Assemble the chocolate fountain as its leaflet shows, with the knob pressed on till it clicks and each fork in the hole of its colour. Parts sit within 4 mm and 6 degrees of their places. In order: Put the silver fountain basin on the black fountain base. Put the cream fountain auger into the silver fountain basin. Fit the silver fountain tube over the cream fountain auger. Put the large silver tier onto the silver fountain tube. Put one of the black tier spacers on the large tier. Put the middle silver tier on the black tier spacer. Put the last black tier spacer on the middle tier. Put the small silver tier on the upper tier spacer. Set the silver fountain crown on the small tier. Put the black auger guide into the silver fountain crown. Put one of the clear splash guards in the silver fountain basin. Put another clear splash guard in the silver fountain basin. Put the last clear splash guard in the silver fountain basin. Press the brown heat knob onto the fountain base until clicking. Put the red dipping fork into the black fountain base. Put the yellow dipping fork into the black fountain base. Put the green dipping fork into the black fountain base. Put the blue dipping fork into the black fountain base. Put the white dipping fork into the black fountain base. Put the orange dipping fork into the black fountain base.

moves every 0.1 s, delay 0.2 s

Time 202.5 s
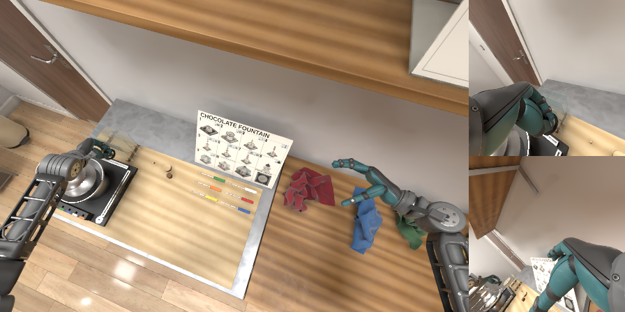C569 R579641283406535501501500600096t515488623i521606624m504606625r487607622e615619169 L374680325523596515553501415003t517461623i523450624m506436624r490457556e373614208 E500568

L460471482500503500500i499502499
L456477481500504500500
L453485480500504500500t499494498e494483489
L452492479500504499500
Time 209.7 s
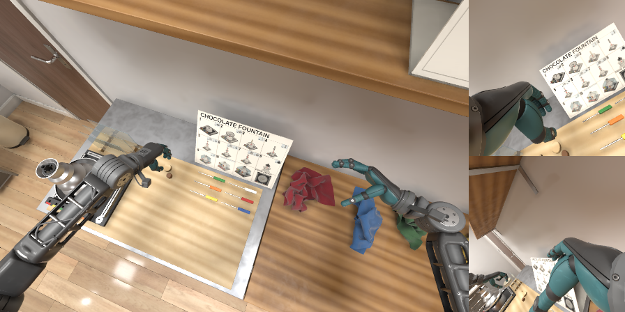C569 R579641283406535501501500600096t515488623i521606624m504606625r487607622e615619169 L439674312506600502466503406032t515477624i524430625m506430625r490460566e378619213 E500568

L553505498500511501500
L553504498500510501500
L553504497500510501500
L553505497500510501500
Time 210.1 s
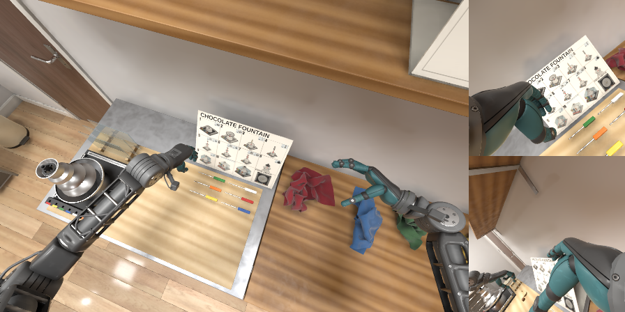C569 R579641283406535501501500600096t515488623i521606624m504606625r487607622e615619169 L462676312504600501451503413032t515477624i524430625m506430625r490460566e389628221 E500568

L553505497501510500500
L553505496501510500500
L551505495500509501500
L545504496500508501500
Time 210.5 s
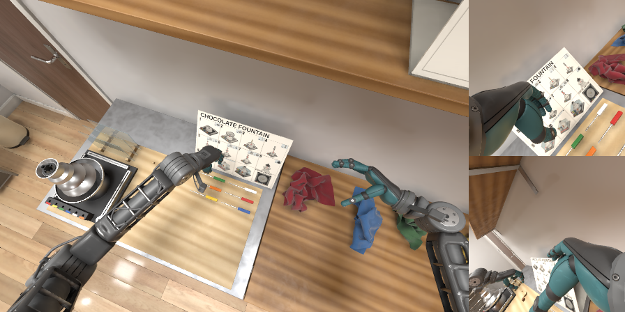C569 R579641283406535501501500600096t515488623i521606624m504606625r487607622e615619169 L485678310503600501438503421032t515477624i524430625m506430625r490460566e403635229 E500568

L537503497501507500500
L527503498500505500500
L518501498500503500500
L508500499
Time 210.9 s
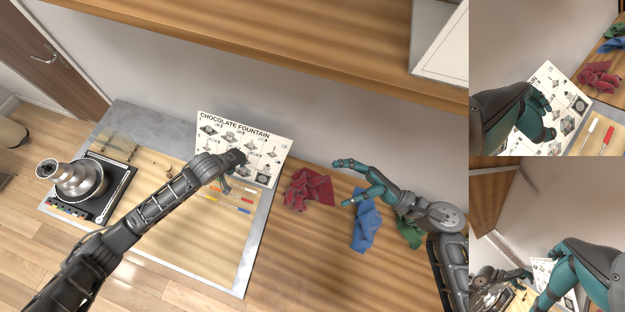C568 R579641283406535501501500600096t515488623i521606624m504606625r487607622e615619169 L505680308502600502429502430032t515477624i524430625m506430625r490460566e415638235 E500568

hold
hold
L500500500
hold
